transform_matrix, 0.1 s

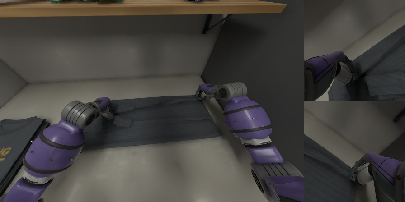R 562 -333 834, 15 -1 -99, 99 0 15, 0, tips 17 44 122, 24 56 125, 3 52 124, -12 50 122. L 500 181 844, 14 0 -99, -99 0 -14, 0, tips 15 -45 121, 20 -59 125, 4 -56 124, -12 -54 122. Base. Head -6 49. Camera 172 -8 1285, 66 -6 -75, -10 -100 0
right matrix: 0.001 0.988 0.153 0.562 1.000 -0.001 -0.005 -0.333 -0.005 0.153 -0.988 0.834; gripper: 0.000; thumb: 0.017 0.044 0.122; index: 0.024 0.056 0.125; middle: 0.003 0.052 0.124; ring: -0.012 0.050 0.122
left matrix: 0.002 -0.990 0.143 0.500 -1.000 -0.003 -0.001 0.181 0.002 -0.143 -0.990 0.844; gripper: 0.000; thumb: 0.015 -0.045 0.121; index: 0.020 -0.059 0.125; middle: 0.004 -0.056 0.124; ring: -0.012 -0.054 0.122
base: 0.000 0.000 0.000
head: -0.099 0.851

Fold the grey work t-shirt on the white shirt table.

right matrix: 0.001 0.992 0.128 0.560 1.000 -0.001 -0.003 -0.333 -0.003 0.128 -0.992 0.833; thumb: 0.019 0.067 0.110; index: 0.019 0.039 0.118; middle: 0.004 0.047 0.121
left matrix: 0.002 -0.991 0.135 0.496 -1.000 -0.002 -0.001 0.180 0.001 -0.135 -0.991 0.843; thumb: 0.018 -0.066 0.110; index: 0.020 -0.042 0.118; middle: 0.004 -0.052 0.121; ring: -0.012 -0.055 0.122
